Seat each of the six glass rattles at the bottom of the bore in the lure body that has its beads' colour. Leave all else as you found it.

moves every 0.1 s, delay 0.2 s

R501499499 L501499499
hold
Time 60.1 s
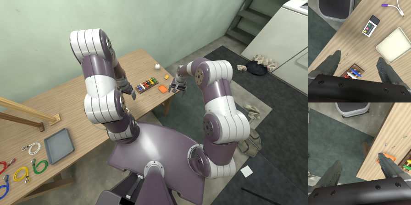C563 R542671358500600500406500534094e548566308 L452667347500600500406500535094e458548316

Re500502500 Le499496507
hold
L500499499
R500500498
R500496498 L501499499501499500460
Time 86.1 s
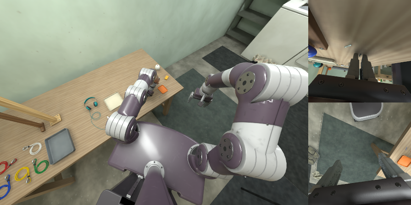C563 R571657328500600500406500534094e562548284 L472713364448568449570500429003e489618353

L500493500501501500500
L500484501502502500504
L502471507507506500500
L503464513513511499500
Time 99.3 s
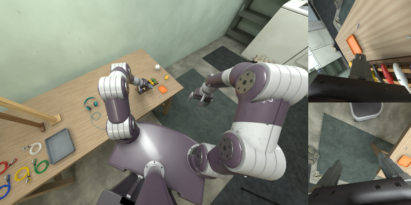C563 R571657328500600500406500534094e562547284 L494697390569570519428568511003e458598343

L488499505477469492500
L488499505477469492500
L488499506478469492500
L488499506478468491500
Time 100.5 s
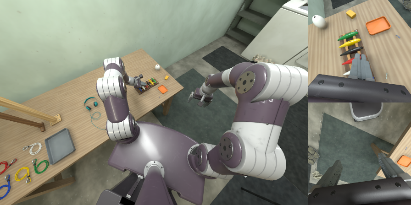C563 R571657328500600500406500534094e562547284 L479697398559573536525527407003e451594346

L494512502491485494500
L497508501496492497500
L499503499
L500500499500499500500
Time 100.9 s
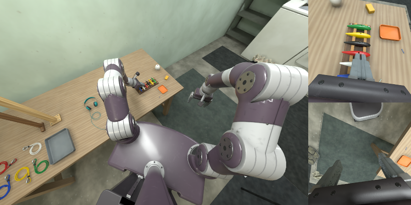C563 R571657328500600500406500534094e563547284 L476702400556573540557501418003e450598348

hold
hold
L502499500
L504499501
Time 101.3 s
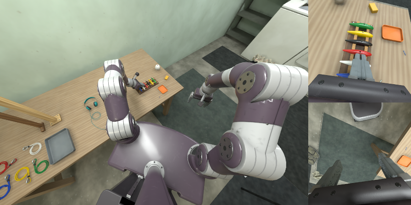C563 R571657328500600500406500534094e562547284 L475703401555573540559500419003e449598348

L505499502
L504500502
L504500502
L505500502
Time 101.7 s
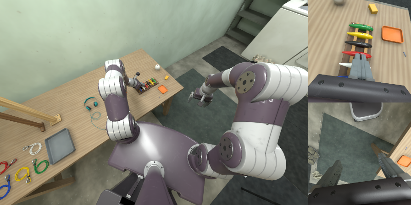C563 R571657328500600500406500534094e562547284 L477703402555573540559500419003e451598348

L504501501
L502503500
L501504499
L500504499
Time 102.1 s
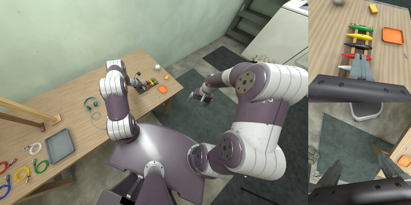C563 R571657328500600500406500534094e562547284 L478704403555573540559500419003e452600349

L500503498
hold
hold
L501499499
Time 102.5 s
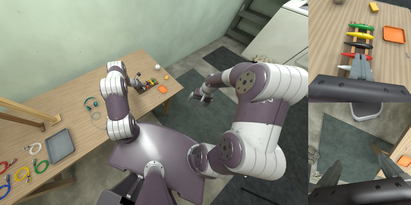C563 R571657328500600500406500534094e562547284 L478706402555573540559500419003e451601349

hold
L500499499500500500510
L500499499500500500508
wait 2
L501495499
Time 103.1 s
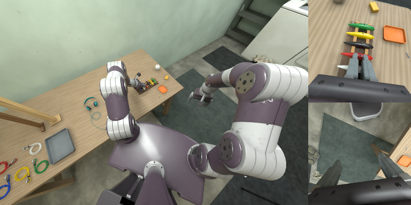C563 R571657328500600500406500534094e562547284 L478706403555573540559500419011e452601349

L501490498500500501500
L500483496500500506511
L500477493500501513500
L500479488499503521500
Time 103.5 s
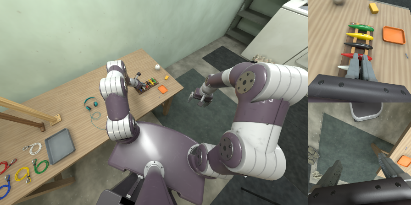C563 R571657328500600500406500534094e563547284 L478704402555574540559500419011e452600348

L500487483498506530500
L499495481497508535500
L498498480495510537500
L498499479493511537500
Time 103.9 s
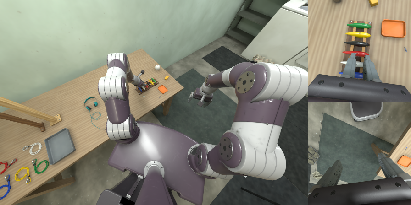C563 R571657328500600499406500534094e562547284 L478697397528588537551519416022e464583344

Re500501500 L498499480492511537500e546489513
L498501479491510537500
L497501477488510537500
L497504477485508536500
